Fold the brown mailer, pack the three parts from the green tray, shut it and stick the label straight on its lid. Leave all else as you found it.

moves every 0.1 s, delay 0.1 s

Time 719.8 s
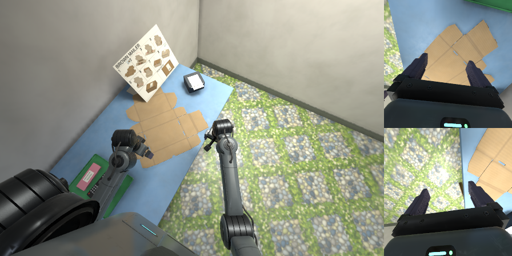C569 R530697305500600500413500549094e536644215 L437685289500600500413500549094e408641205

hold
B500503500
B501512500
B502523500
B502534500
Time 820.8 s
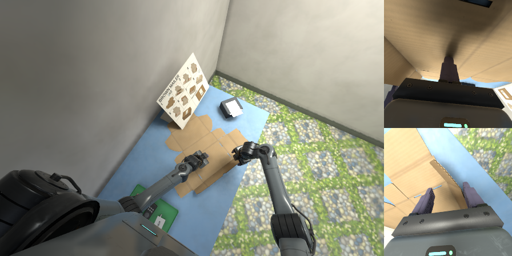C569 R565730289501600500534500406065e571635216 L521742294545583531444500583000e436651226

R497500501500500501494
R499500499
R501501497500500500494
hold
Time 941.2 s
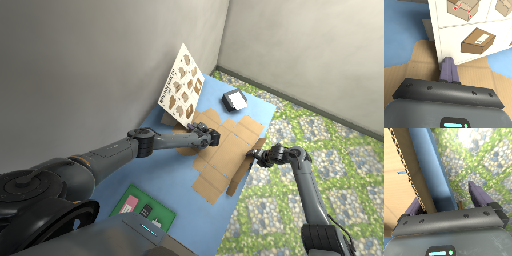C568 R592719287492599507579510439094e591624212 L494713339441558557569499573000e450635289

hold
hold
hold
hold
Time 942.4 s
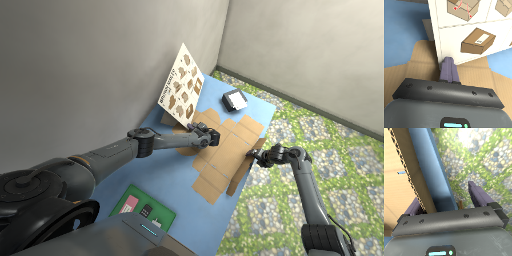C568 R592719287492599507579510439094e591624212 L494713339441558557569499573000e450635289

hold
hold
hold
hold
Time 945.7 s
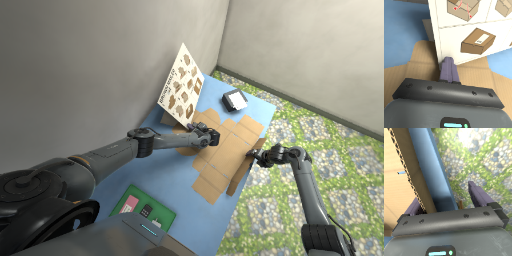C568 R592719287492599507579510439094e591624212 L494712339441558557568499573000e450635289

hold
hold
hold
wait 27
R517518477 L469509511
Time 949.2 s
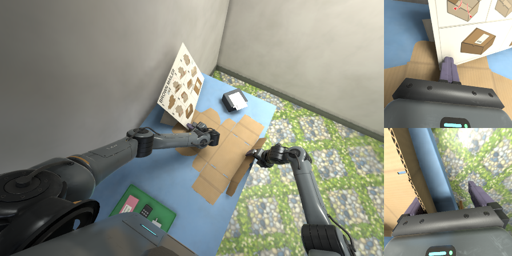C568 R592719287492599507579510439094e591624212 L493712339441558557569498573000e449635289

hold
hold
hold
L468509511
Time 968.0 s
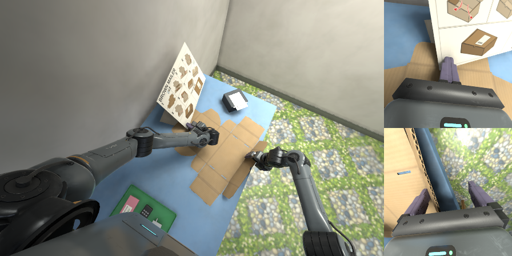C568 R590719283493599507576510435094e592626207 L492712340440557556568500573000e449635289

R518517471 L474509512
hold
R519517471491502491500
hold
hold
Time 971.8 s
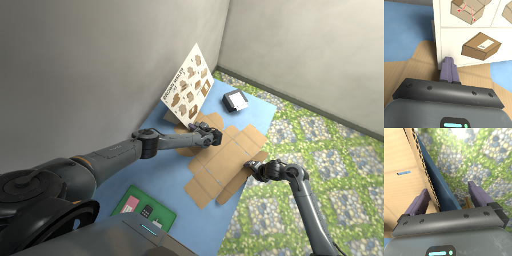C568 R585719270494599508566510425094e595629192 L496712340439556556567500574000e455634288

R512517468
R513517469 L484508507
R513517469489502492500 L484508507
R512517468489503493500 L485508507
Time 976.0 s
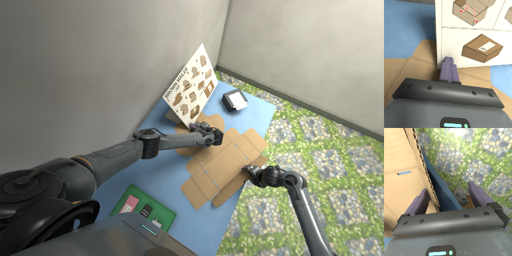C568 R582719264494599509561511421094e594630186 L497712340440557556568500574000e455634288

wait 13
L472510515
hold
hold
hold
hold
hold
hold
hold
hold
hold
hold
hold
L472510516
hold
hold
hold
hold
hold
hold
hold
hold
hold
L471510516
hold
hold
hold
hold
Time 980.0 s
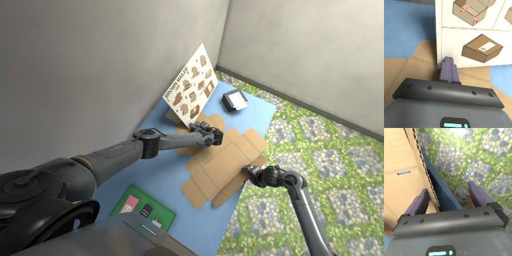C568 R582719264494599509561511421094e594630186 L497712340440557556568500574000e455634288

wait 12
L471511516
hold
hold
hold
hold
hold
L471510516
hold
R512519474
hold
L470510516
hold
hold
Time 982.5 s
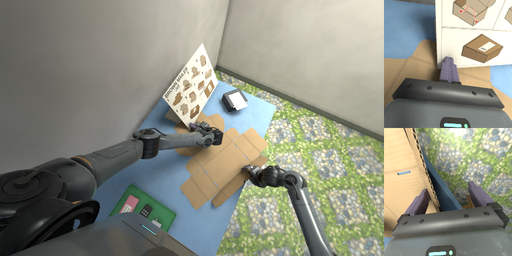C568 R582719264494599509561511421094e594630186 L497712340440557556568499574000e455634288

L470509516
R511519475
hold
hold
hold
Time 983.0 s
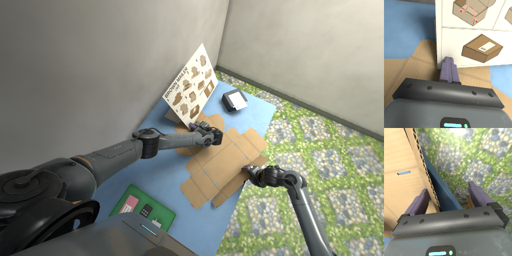C568 R581719264494599509561510421094e594630186 L497712340440557556568499573000e455634288

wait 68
L470509515
hold
hold
hold
R511520475
L469509516
hold
hold
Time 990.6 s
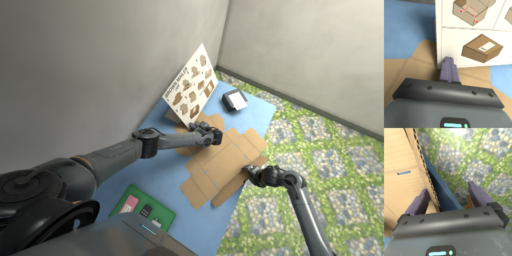C568 R581719264494599509561511421094e594630186 L497712340440557556568499573000e454634288

hold
R511520476
hold
hold
hold
hold
L468509516
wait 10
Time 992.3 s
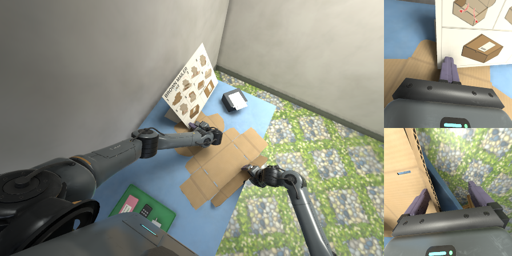C568 R581719264494599509561511422094e593630187 L497712340440557556568499573000e454634288

hold
hold
hold
hold
hold
hold
hold
hold
L469509516
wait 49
L469509516
hold
hold
hold
hold
L468509516
hold
hold
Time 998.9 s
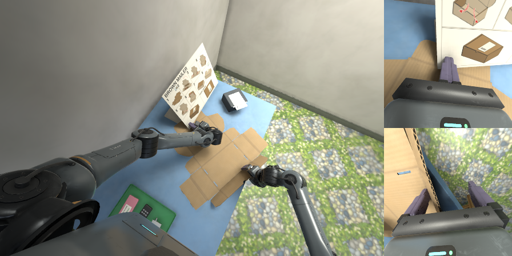C568 R581719264494599509561511422094e593630187 L497712341440557556568499573000e454634289

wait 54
L469509516
hold
hold
hold
hold
hold
hold
hold
hold
hold
hold
hold
hold
hold
hold
hold
hold
hold
L469509516
hold
hold
R511520476
hold
L468509516
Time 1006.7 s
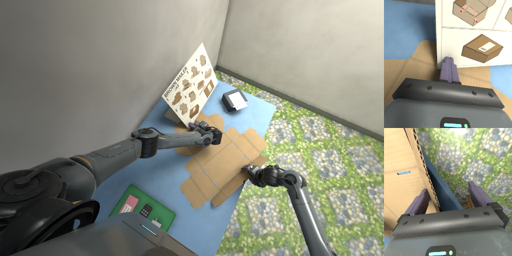C568 R581719264494599509561511422094e593630187 L496712341440557556568499573000e454634289

hold
hold
hold
hold
hold
L468509517
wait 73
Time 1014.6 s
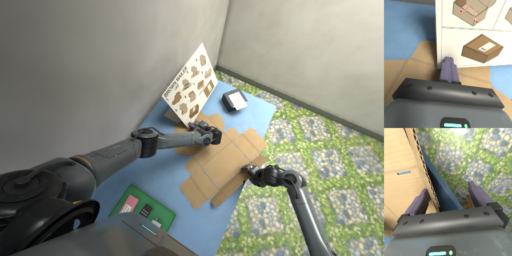C568 R581719264494599509561511422094e593630187 L496712341440557556568499573000e453634289

hold
hold
hold
hold
L468509516
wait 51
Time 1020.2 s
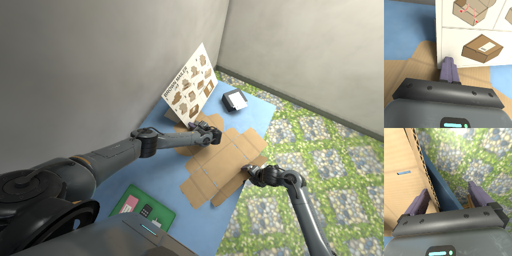C568 R581719265494599509561511422094e593630187 L496712341440557556568499573000e453634289

hold
hold
hold
hold
hold
hold
hold
hold
hold
hold
hold
hold
hold
hold
hold
hold
hold
hold
hold
hold
hold
hold
R512520476 L469508516
hold
hold
hold
hold
hold
hold
hold
hold
hold
hold
hold
hold
L469508516
hold
hold
hold
hold
hold
hold
hold
hold
hold
hold
hold
L469508516
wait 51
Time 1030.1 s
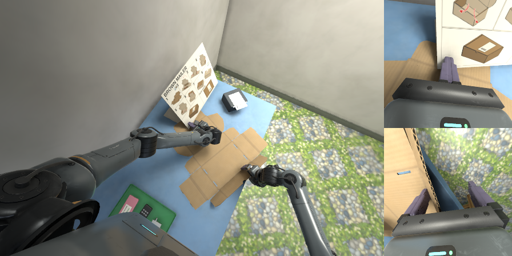C568 R581719265493599509561511422094e593630187 L495712341440557556568499573000e453634289

hold
hold
hold
hold
hold
R512520476 L469508516
hold
hold
hold
hold
hold
hold
hold
hold
hold
hold
hold
hold
hold
L469508516
hold
hold
hold
hold
hold
hold
hold
hold
hold
hold
hold
hold
hold
hold
hold
hold
hold
L469508516
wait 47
L469508516
hold
hold
R512520476
L469509516
hold
hold
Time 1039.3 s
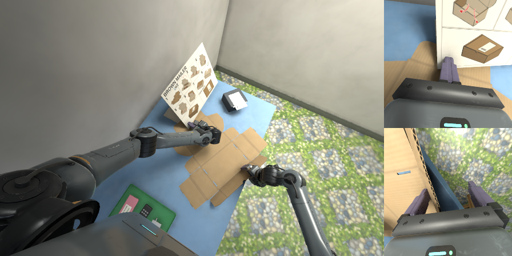C568 R581719265493599509561511422094e593630187 L495712342440557556568499573000e452634289

L469509517
hold
R512520477
hold
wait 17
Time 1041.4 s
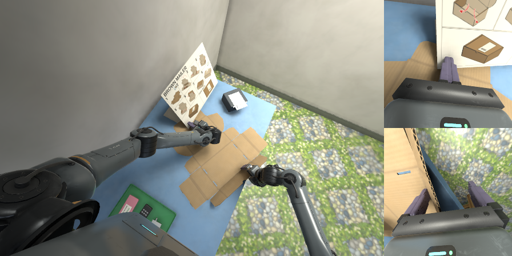C568 R581719265493599509561511422094e593630188 L495712342440557556568499573000e453634289

hold
hold
hold
hold
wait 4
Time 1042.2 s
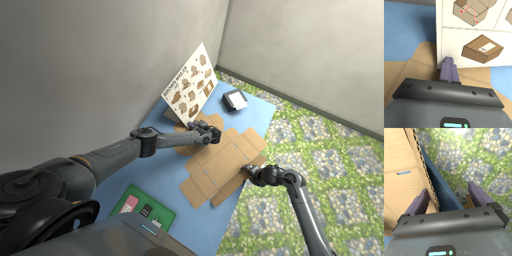C568 R581719265493599508561511422094e593630188 L495712342440557556568499573000e453634289

hold
hold
hold
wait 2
L470509516
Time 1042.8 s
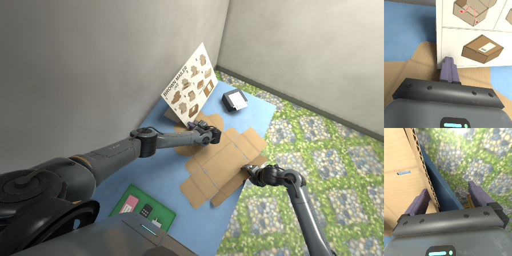C568 R581719265493599508561511422094e593630188 L495712342440557556568499573000e453634289

hold
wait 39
L470509516
hold
hold
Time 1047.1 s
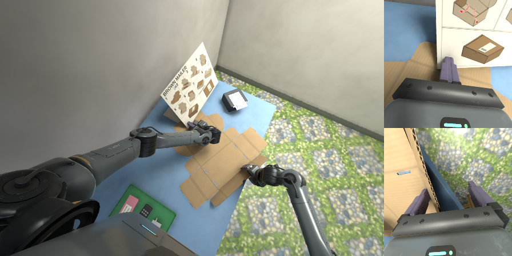C568 R581719265493599508561511422094e593630188 L494712342440557556568499573000e452634289

hold
hold
R512519476
L469508516
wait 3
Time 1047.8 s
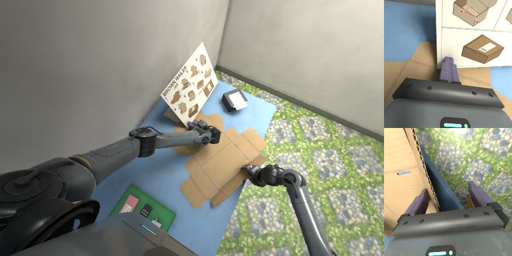C568 R580719265493599508561511422094e593630188 L494712342440557556568499573000e452634289

hold
hold
hold
hold
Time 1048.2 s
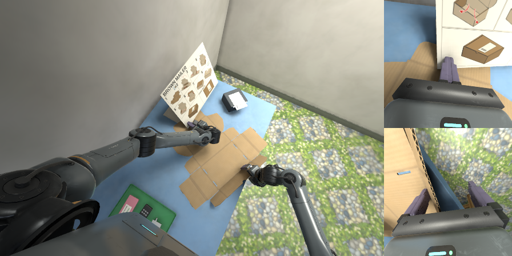C568 R580719265493599508561510422094e593630188 L494712342440557556568499573000e452634289

hold
hold
L470509517
hold
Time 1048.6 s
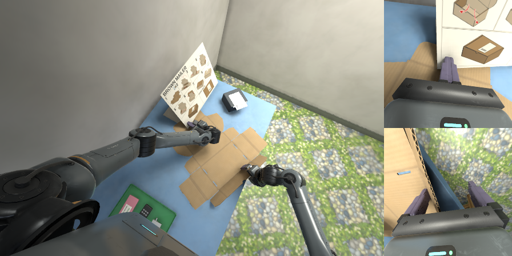C568 R580719265494599508561511422094e593630188 L494712342440557556568499573000e452634289

hold
L470509517
hold
hold
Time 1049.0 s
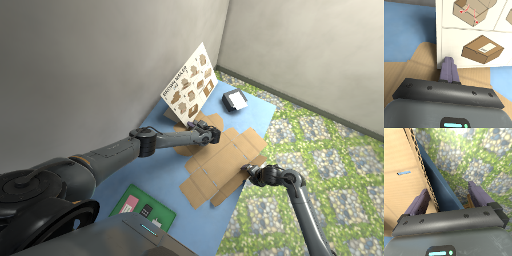C568 R580719265493599508561511422094e593630188 L494712342440557556568499574000e452634289

hold
hold
hold
L470509517
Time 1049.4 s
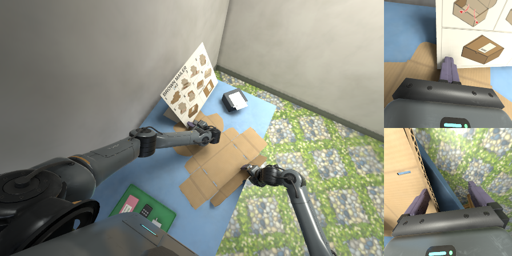C568 R580719265493599508561511422094e593630187 L494712342440557556568499574000e452634289

hold
hold
hold
hold
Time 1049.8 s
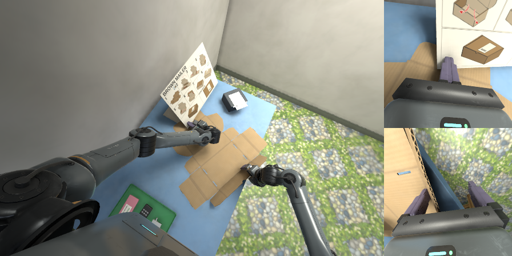C568 R580719266493599508562511422094e593630189 L493712343440557556567499574000e451634291

hold
hold
L470509517
hold
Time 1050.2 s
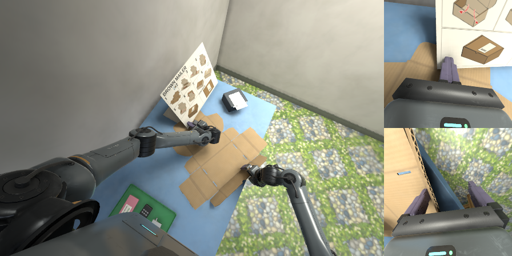C568 R580719265493599508561511422094e593630188 L494712342440557556568499574000e452634290

hold
hold
L470509518
hold
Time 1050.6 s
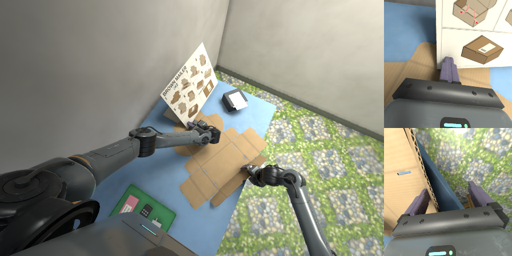C568 R580719265493599508561511422094e593630187 L494712342440557556568499574000e452634290

R514519477
hold
hold
hold
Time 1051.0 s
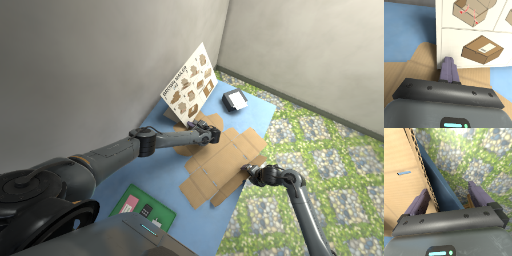C568 R580719266493599508562511422094e593630189 L493712343439557556567499574000e451634291

hold
hold
hold
hold
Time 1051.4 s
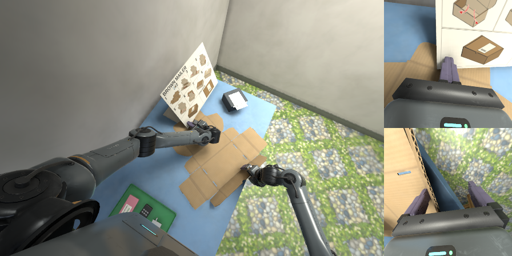C568 R580719266493599508562511422094e593630189 L493712343439557556567499574000e451634291

hold
L470509518
hold
hold
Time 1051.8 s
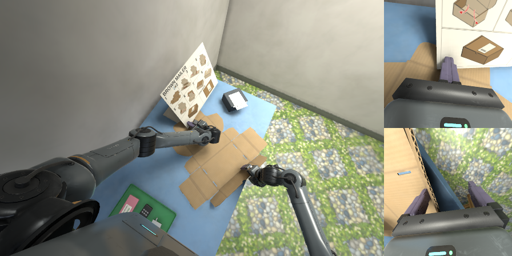C568 R580719266493599508562511422094e593630189 L493712343439557556567499574000e451634291

hold
hold
L470509518
hold
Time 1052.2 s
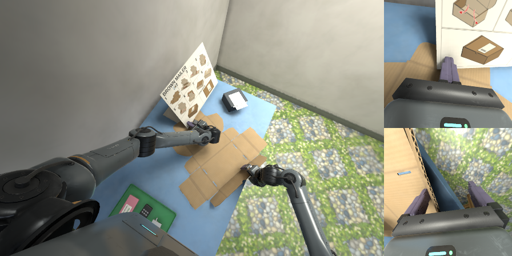C568 R580719266493599508562511422094e593630189 L493712343439557556567499574000e451634291

hold
hold
hold
hold
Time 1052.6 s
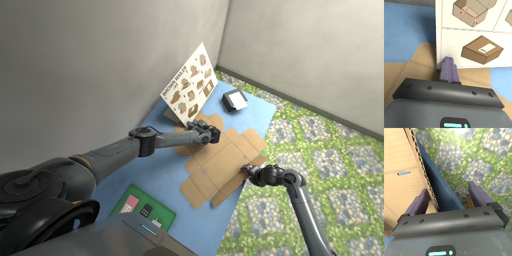C568 R580719266493599508562511422094e593630189 L493712344439557556567499574000e451634291

hold
hold
hold
hold
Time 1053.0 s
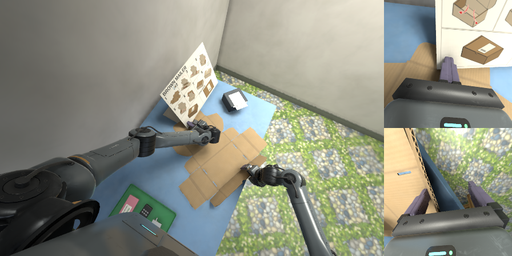C568 R580719266493599508562511422094e593630189 L493712344440557556568499574000e451634291

L470509518
hold
hold
hold
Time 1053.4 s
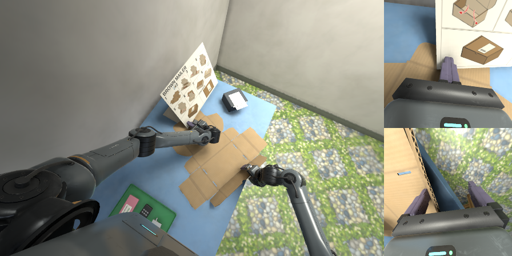C568 R580719266493599508562511422094e593630189 L493712344440557556567499574000e451634291

hold
hold
L469509518
hold
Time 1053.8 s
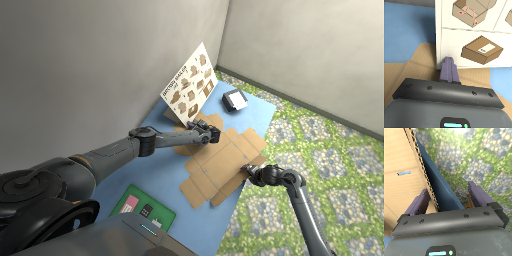C568 R580719266493599508562511422094e593630189 L493712344440557556567499574000e451633291

hold
hold
hold
hold
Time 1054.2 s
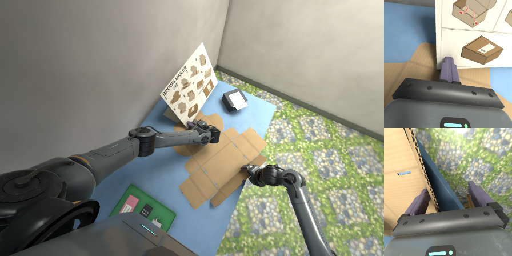C568 R580719266493599508562511422094e593630189 L493711344440557556568499574000e451634291

hold
hold
hold
hold
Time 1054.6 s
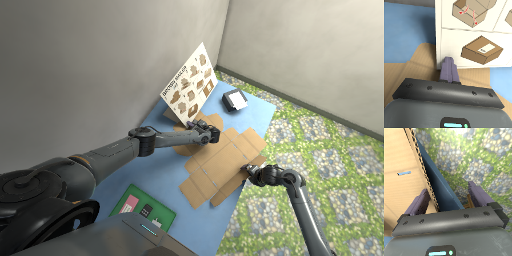C568 R580719266493599508562511422094e593630189 L493711344440557556568499574000e451634291

hold
hold
hold
hold
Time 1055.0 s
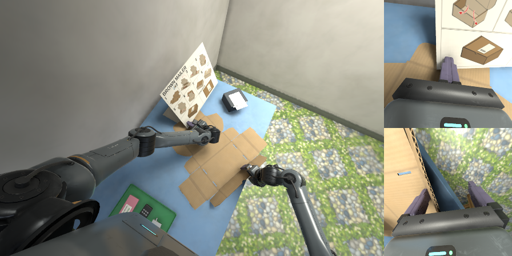C568 R580719266493599508562511422094e593630189 L493711344440557556567499574000e451634291

hold
hold
hold
hold
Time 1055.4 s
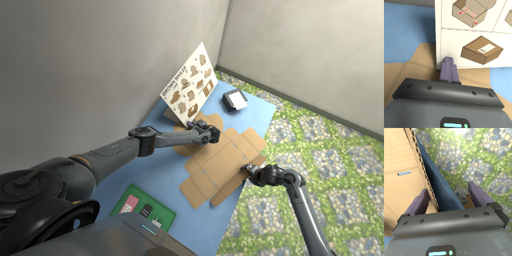C568 R580719267493599508562511422094e593630189 L493711344440557556568499574000e451633291

hold
hold
hold
hold
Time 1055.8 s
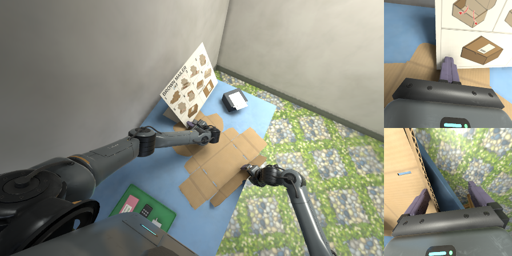C568 R580719265493599509561511422094e593630188 L493712343440557556568499574000e451634290

hold
hold
hold
hold
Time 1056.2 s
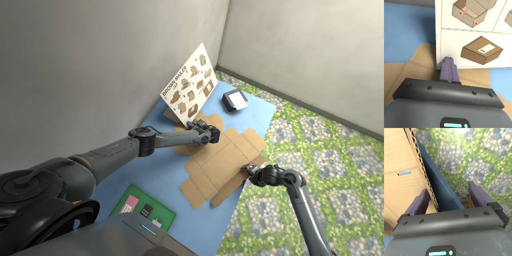C568 R580719265493599508561511422094e593630188 L493712343440557556568499574000e451634290

hold
hold
hold
hold
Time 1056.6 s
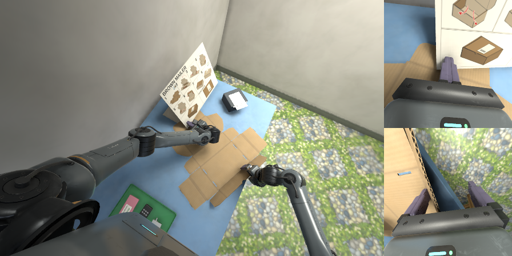C568 R580719266493599508562511422094e593630189 L493711344439557556567499574000e451634291

hold
hold
hold
hold
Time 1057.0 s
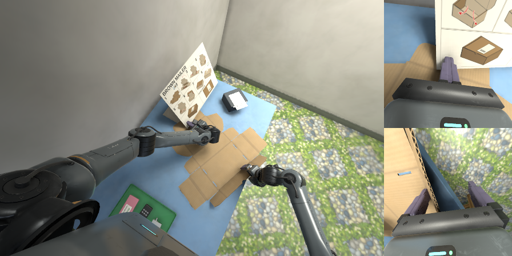C568 R580719266493599508562511422094e593630189 L493711344439557556567499574000e451634291

hold
hold
hold
hold
